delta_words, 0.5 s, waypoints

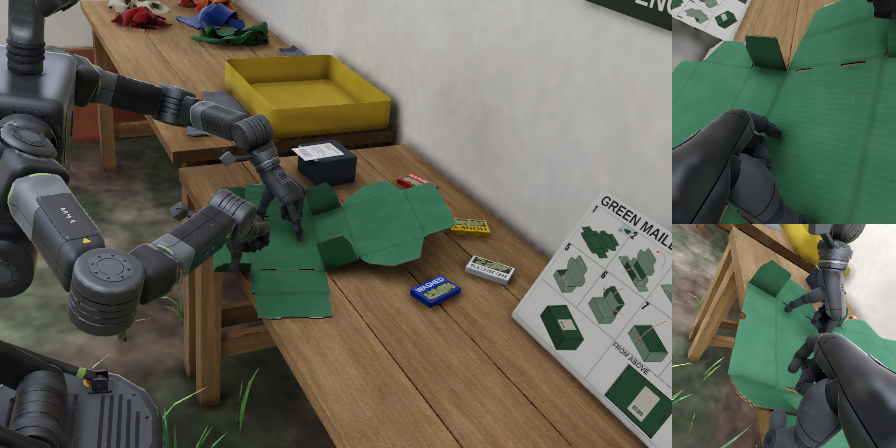R -121 804 1267, 3 99 15, 16 -16 98, 28, tips 16 17 106, 16 77 108, 6 43 74, -10 40 66, -21 39 59. L -52 838 1468, 1 100 -1, -81 2 59, 72, tips 14 14 122, 15 -102 124, 6 -43 74, -10 -40 66, -22 -39 60. Base. Camera 851, 4 49 87, 100 -9 0

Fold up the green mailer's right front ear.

R right 4 down 43 near 23 tipaway 0 close 1t500500500i501500500m500500499r500500500l500500500 L left 3 down 14 away 2 ccw 1 tipleft 1 close 15t504494501i500511503m500500500r500500500l500500500 B500500500
